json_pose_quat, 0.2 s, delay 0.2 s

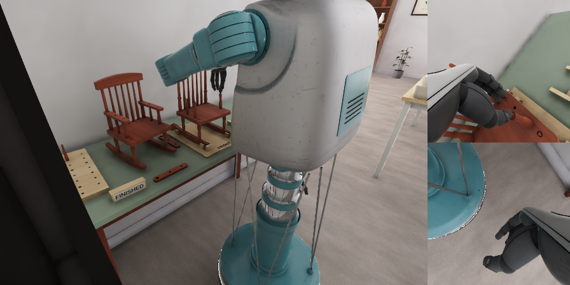R 35 -299 458, -66 -6 -75, 74 7 -67, 24, tips 15 19 124, 16 74 126, 6 43 74. L 453 -104 954, 1 0 -100, -97 26 -1, 25, tips 14 -27 123, 24 -68 125, 7 -68 125. Base. Camera -307 646 1260, 63 -60 -49, -69 -73 0
{"right": {"position": [0.035, -0.299, 0.458], "rotation": [0.240, -0.631, -0.689, 0.263], "gripper": 0.024, "thumb": [0.015, 0.019, 0.124], "index": [0.016, 0.074, 0.126], "middle": [0.006, 0.043, 0.074]}, "left": {"position": [0.453, -0.104, 0.954], "rotation": [0.001, -0.609, 0.793, -0.003], "gripper": 0.025, "thumb": [0.014, -0.027, 0.123], "index": [0.024, -0.068, 0.125], "middle": [0.007, -0.068, 0.125]}, "base": [0.000, 0.000, 0.000]}

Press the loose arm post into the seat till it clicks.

{"right": {"position": [0.036, -0.299, 0.458], "gripper": 0.025, "thumb": [0.015, 0.019, 0.125], "middle": [0.006, 0.043, 0.075]}, "left": {"position": [0.452, -0.104, 0.940], "rotation": [0.001, -0.609, 0.793, -0.001], "gripper": 0.028, "thumb": [0.016, -0.024, 0.125], "index": [0.024, -0.067, 0.126]}}
